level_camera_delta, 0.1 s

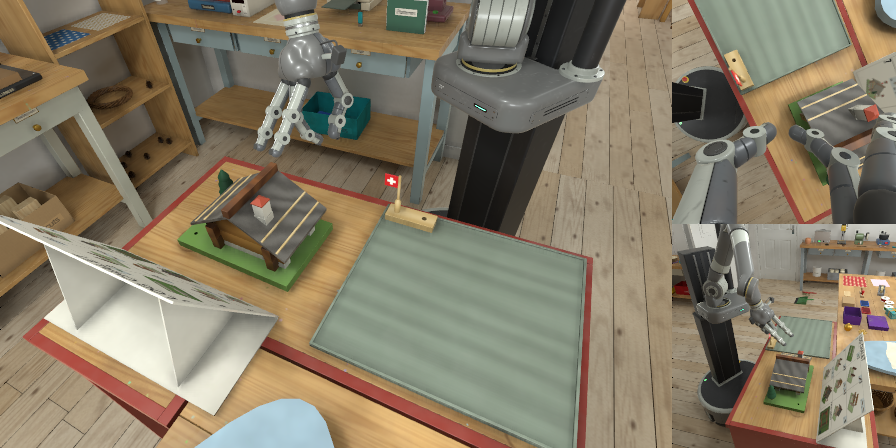R -45 410 655, 14 95 -29, -81 -6 -59, 16, tips 0 -22 175, 30 121 161, 0 17 176, -30 124 158. Camera 633, -4 71 70, 100 5 0

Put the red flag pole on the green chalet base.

R548501493503502501495t500502500i500503498m500499501r500499501
